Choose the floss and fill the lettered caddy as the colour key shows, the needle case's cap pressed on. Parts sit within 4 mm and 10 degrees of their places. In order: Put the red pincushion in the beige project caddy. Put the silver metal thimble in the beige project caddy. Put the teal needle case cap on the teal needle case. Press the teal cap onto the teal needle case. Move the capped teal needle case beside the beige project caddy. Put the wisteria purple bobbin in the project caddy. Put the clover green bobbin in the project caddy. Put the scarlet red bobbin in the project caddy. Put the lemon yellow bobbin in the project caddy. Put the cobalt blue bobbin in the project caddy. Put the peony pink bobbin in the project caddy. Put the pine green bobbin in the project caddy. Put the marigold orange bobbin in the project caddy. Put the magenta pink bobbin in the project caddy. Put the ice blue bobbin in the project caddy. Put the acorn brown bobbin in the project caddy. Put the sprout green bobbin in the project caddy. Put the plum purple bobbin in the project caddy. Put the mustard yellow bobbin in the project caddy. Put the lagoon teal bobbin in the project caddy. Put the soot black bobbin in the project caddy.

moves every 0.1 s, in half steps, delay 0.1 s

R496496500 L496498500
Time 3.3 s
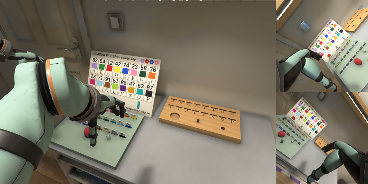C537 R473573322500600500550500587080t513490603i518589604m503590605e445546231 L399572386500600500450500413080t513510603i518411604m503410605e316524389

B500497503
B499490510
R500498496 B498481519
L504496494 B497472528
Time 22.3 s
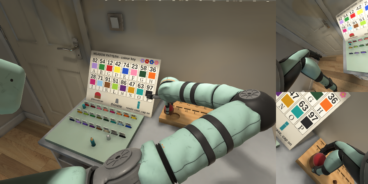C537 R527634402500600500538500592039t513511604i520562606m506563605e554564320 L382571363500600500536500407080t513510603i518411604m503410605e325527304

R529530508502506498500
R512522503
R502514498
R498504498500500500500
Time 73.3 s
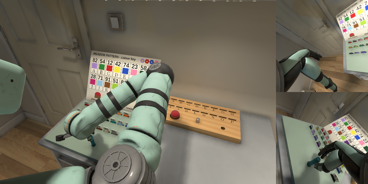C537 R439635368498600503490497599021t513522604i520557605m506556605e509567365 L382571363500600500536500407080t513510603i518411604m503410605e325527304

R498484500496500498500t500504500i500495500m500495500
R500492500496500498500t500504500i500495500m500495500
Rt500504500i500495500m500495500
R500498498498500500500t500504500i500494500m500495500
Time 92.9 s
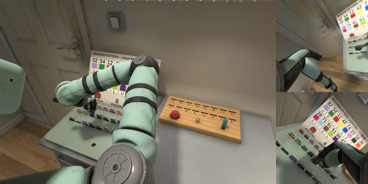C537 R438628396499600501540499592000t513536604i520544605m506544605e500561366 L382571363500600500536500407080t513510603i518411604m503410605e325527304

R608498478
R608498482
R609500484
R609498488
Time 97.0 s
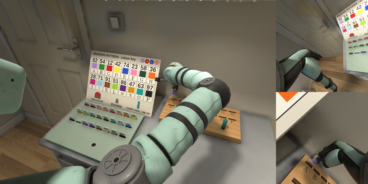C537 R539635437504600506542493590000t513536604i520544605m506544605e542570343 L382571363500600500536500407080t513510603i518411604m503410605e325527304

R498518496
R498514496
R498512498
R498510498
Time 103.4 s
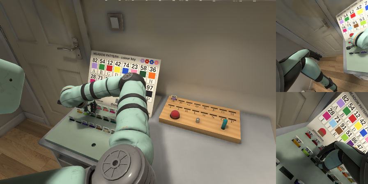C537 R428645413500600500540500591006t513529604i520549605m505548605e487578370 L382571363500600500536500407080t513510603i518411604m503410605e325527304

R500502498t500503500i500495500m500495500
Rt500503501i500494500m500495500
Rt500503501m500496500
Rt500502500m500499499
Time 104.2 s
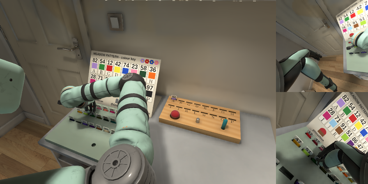C537 R428643414500600500540500591000t513534604i520542605m505543605e487577370 L382571363500600500536500407080t513510603i518411604m503410605e325527304

R504438496i497491496
R519438491t502517493
R539446483
R568460473
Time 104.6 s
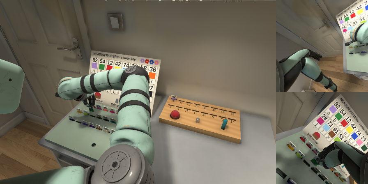C537 R431632412500600501540499592000t513534604i520543605m506543605e490571369 L382571363500600500536500407080t513510603i518411604m503410605e325527304

R591476466498502500500
R601488465
R603496465
R603498467
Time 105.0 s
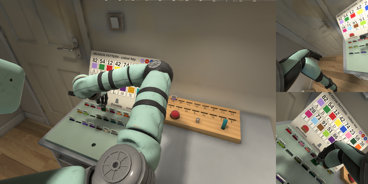C537 R453628405500600501541500591000t513534604i520542605m506543605e513565363 L382571363500600500536500407080t513510603i518411604m503410605e325527304

R604498471
R604498473
R606498477
R606498481
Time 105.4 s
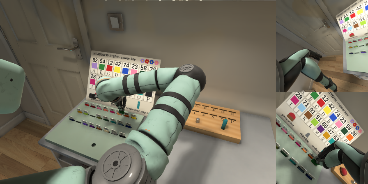C537 R473628400500600500541500591000t513534604i520542605m506543605e529564354 L382571363500600500536500407080t513510603i518411604m503410605e325527304

R605498485
R605498491
R604496497
R604496505
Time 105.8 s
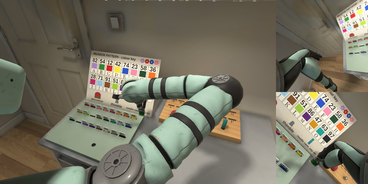C537 R499628397500600500541500591000t513534604i520542605m506543605e548563333 L382571363500600500536500407080t513510603i518411604m503410605e325527304

R603498513
R601498523
R598496531
R593494543
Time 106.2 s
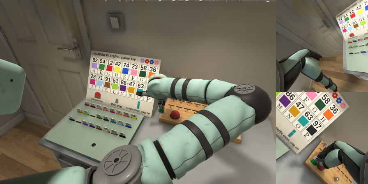C537 R522628402500600499541501591000t513534604i520542605m506543605e553562322 L382571363500600500536500407080t513510603i518411604m503410605e325527304

R586496554
R578496566
R569496573e483510541
R557496576
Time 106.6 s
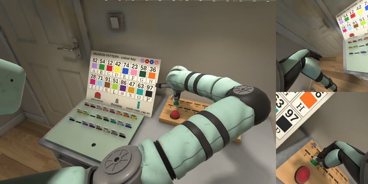C537 R538628414500600499541501591000t513534604i520542605m506543605e553563324 L382571363499600500536500407080t513510603i518411604m503410605e325527304

R543496573502502498500
R530502562
R519506549i498492497m498491496
R510508533
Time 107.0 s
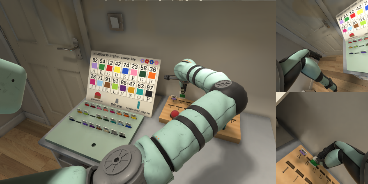C537 R548629429500600499542501591000t513534604i520542605m506543605e548567334 L382571363499600500536500407080t513510603i518411604m503410605e325527304

R501510518
R498506506
hold
hold
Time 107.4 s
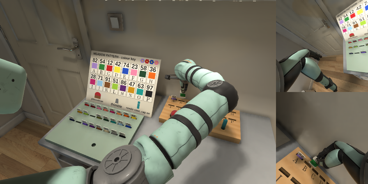C537 R549631433500600500542500591000t512534604i520543606m503542605e545569339 L382571363499600500536500407080t513510603i518411604m503410605e325527304

hold
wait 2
R494494498
hold
hold
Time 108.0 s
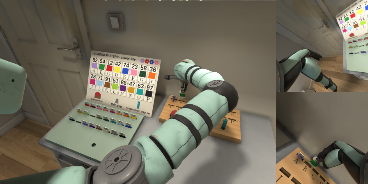C537 R548631433500600500542500591000t512534604i520543606m503542605e545569339 L382571363499600500536500407080t513510603i518411604m503410605e325527304

hold
R498496498
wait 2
R498504498510498503500
R500512496520496503500
R500516494522494502500
R500518494520494501500
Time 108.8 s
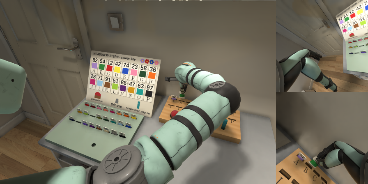C537 R548633433499600509540492591000t512534604i520543606m503542605e547570336 L382571363500600500536500407080t513510603i518411604m503410605e325527304

R498520496
R498518496
R498514498502500500500
R498512498t501517492i498491496
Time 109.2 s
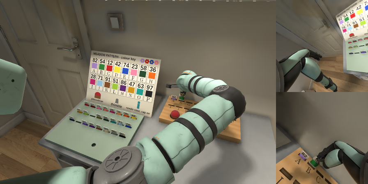C537 R548638433498599516538486591000t512534604i520543606m503542605e548572335 L382571363500600500536500407080t513510603i518411604m503410605e325527304

R498508496
R498508496
R498506498
R498504498
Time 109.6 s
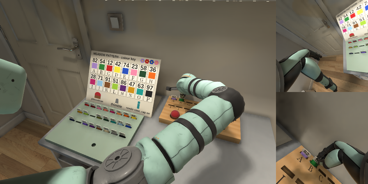C537 R548641433498599516538486591000t512534604i520542605m503542605e548573336 L382571363499600500536500407080t513510603i518411604m503410605e325527304

hold
hold
R498496498
hold
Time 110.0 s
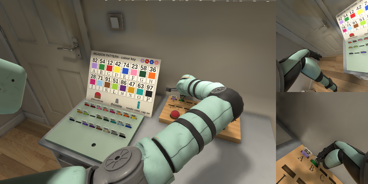C537 R548642433498599516538486591000t512534604i520542605m503542605e548573336 L382571363499600500536500407080t513510603i518411604m503410605e325527304

Rt501513495i498494498m501493496
Rt500505499i499498499m500498499
R498498498t500499500i500501500m500501500
Rt500499500i500502500
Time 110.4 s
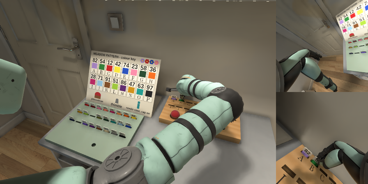C537 R548642433498599516538486591000t512533604i520542606m504542605e548573336 L382571363499600500536500407080t513510603i518411604m503410605e325527304

Rt500498500m499502500
R498494498t500498500i500502500m499502500
R498490498t500494500i500507500m499507500
R498480496t501494500i500509500m501507500
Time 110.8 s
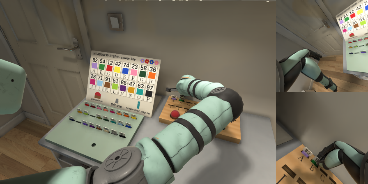C537 R548642433498599516538486591001t511531604i520545606m503545605e548573336 L382571363499600500536500407080t513510603i518411604m503410605e325527304

R497470492t501497500i500506500m502506500
R486468471i500503500
R472472448498500500500
R457480429m501501500
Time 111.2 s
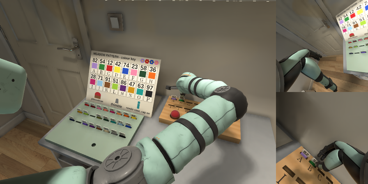C537 R547638431498599516538486591013t512526604i520552605m504552605e549570333 L382571363499600500536500407080t513510603i518411604m503410605e325527304

R446490416
R432496413496500502500
R424496416
R415498424494500500500
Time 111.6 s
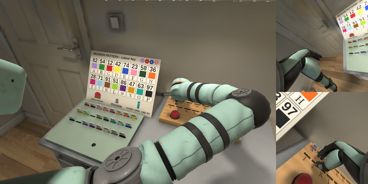C537 R536635414498599515538487591013t512527604i520552605m505553605e554565322 L382571363499600500536500407080t513510603i518411604m503410605e325527304

R407498433
R399498449496500500500
R395498460494502500500e480506549
R390498474e471512568
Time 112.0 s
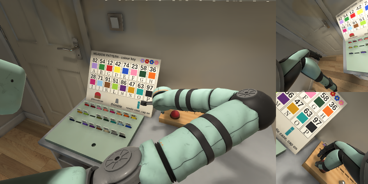C537 R513635399499599512539489592013t512527604i520552605m505553605e552565325 L382571363499600500536500407080t513510603i518411604m503410605e325527304

R387496488496500500500e460520581
R388498500494500500500e448520589
R387496510494500500500
R388496518496500500500
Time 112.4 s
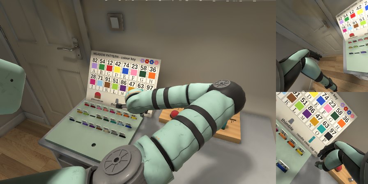C537 R492636398499600509539492592013t512527604i520552605m505553605e545568338 L382571363499600500536500407080t513510603i518411604m503410605e325527304

R392496526496500500500
R395496533
R397496539498500502500
R399496543496500502500
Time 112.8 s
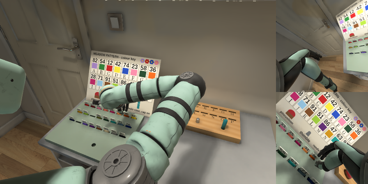C537 R468635404500600506540495592013t512527604i520552605m505553605e528571356 L382571363499600500536500407080t513510603i518411604m503410605e325527304

R400496547496500500500
R402496551
R404496553500500500500
R408496556500500502500
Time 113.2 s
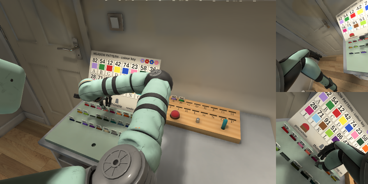C537 R444635416500600502540498592013t512527604i520552605m505553605e500576368 L382571363499600500536500407080t513510603i518411604m503410605e325527304

R410496560500500502500
R416498558500500502500
R424504555
R439510546502500500500
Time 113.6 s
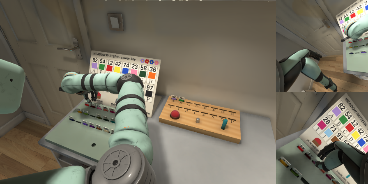C537 R426636427500600500541500591013t512527604i520552605m505553605e482579370 L382571363500600500536500407080t513510603i518411604m503410605e325527304

R455516537
R476518522t500499500
R491516509
R502508504
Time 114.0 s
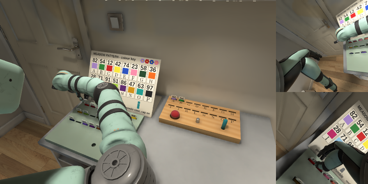C537 R415640436500600499541501591014t512526604i520552605m505553605e463585367 L382571363500600500536500407080t513510603i518411604m503410605e325527304

hold
R504498498
hold
hold
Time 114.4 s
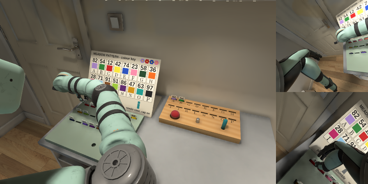C537 R415641436500600500541500591014t512526604i520552605m505553605e463586366 L382571363500600500536500407080t513510603i518411604m503410605e325527304

hold
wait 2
R506496496
R508496497
hold
